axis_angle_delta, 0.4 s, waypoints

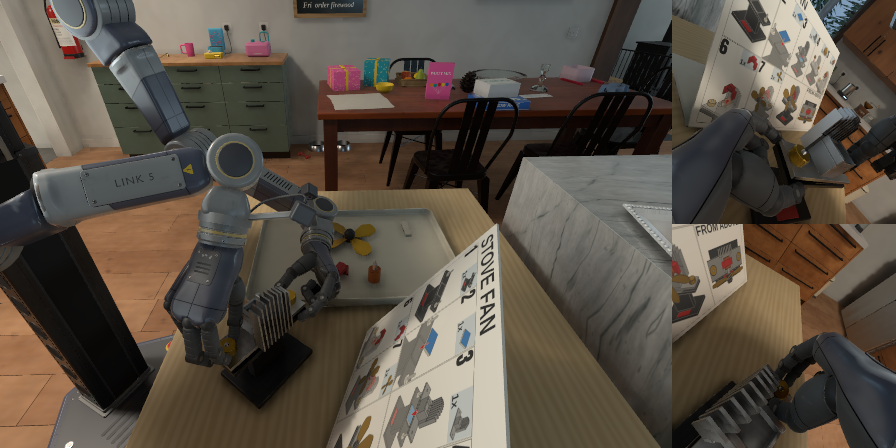R 540 -56 113, 0 0 -100, 15 -99 0, 19, tips 14 30 124, 23 64 125, 6 64 125, -10 40 62, -21 40 56. L 561 61 83, -19 -97 -17, -98 20 0, 28, tips 17 -19 124, 16 -79 125, 7 -45 63, -10 -43 56, -22 -42 51. Base. Camera 801 -249 497, -37 74 -56, 90 45 -1

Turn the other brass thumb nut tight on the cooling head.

right position: -0.1 -0.1 0.0; rotation: 0.00 0.00 1.00 48.2; gripper: 2.3; thumb: 0.0 -0.1 0.0; index: 0.0 0.2 0.0; middle: 0.0 0.2 0.0; ring: 0.0 0.0 0.0; little: 0.0 0.0 0.1
left position: -0.1 -0.1 0.1; rotation: 0.83 0.51 -0.24 0.1; gripper: 1.3; thumb: 0.5 -3.4 -1.1; index: 0.3 3.4 -1.0; middle: 0.0 0.1 0.1; ring: 0.0 0.0 0.0; little: 0.0 0.0 0.0
base: 0.0 0.0 0.0
